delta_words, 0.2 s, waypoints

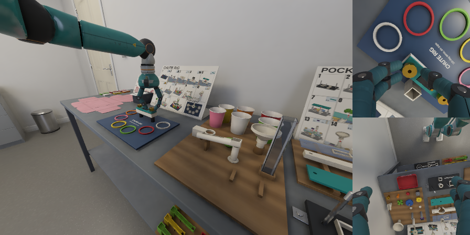R 358 -101 -207, 0 100 0, -70 0 72, 126, tips 0 -75 146, 12 74 147, -12 74 147. L -120 178 530, -1 100 0, -100 -1 -4, 29, tips 0 24 145, 12 -22 147, -12 -23 147. Base. Head 46 24. Camera 270, 0 41 91, 100 0 0

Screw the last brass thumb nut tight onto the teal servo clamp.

R right 0i500500500m500500500 L down 2 near 1 ccw 20 tipright 1 open 1t500500500i500501500m500500500 B500500500
